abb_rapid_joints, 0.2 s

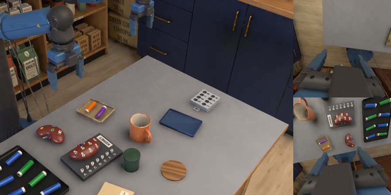R joints -19 31 82 0 -113 19, 575 -47 269, 0 0 -100, 0 -100 0, 94. L joints 34 15 98 0 -114 -34, 442 459 225, 0 0 -100, 0 -100 0, 94. Torso joints 831. Base. Camera 1395 -615 988, -50 60 -63, 74 67 6
T_ROB_R: MoveAbsJ [-18.8,30.7,82.3,0.0,-113.0,18.8], vmax, fine, tool0;
T_ROB_R: g_MoveTo 94.0;
T_ROB_L: MoveAbsJ [33.9,15.3,98.4,0.0,-113.7,-33.8], vmax, fine, tool0;
T_ROB_L: g_MoveTo 94.0;
Set_torso [830.7];
Set_base [0.0,0.0,0.0];

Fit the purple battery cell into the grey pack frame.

T_ROB_R: MoveAbsJ [-18.8,30.6,82.3,0.0,-113.0,18.8], vmax, fine, tool0;
T_ROB_L: MoveAbsJ [33.8,15.3,98.5,0.0,-113.7,-33.8], vmax, fine, tool0;
Set_base [27.4,9.8,-2.6];
